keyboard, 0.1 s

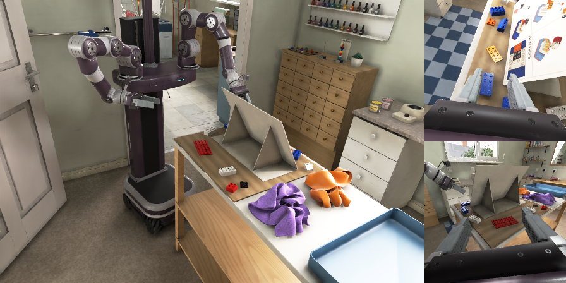R -245 558 1344, 99 7 -14, -12 -21 -97, 94. L 215 626 1504, 43 65 -63, -83 0 -56, 48. Base. Camera 1549, 3 49 87, 100 -5 0

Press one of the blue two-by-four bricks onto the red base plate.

L> d2 f11 w1
